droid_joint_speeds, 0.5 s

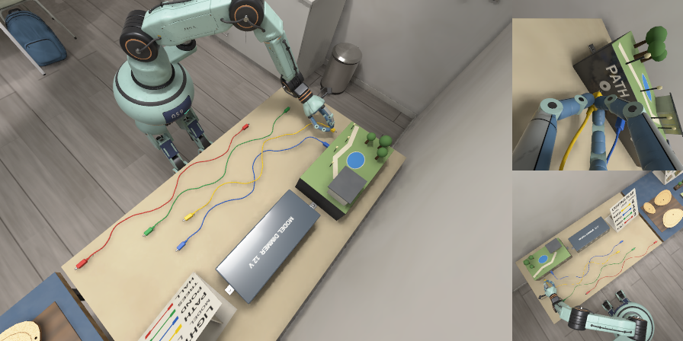R joints -41 58 89 52 -48 33, 603 377 58, 90 5 -43, 26 -86 45, 5, tips 0 -14 146, 4 2 145, -11 8 146. Torso joints 280. Base. Camera 760 -341 880, -26 37 -89, 74 67 6

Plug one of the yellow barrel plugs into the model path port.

[-0.01, 0.03, -0.07, 0.12, -0.02, -0.07, 1.00, 0.000, -0.008, 0.004, 0.010, 0.006, 0.008, -0.010, 0.002, 0.008, 0.000, 0.000, 0.000, 0.000]
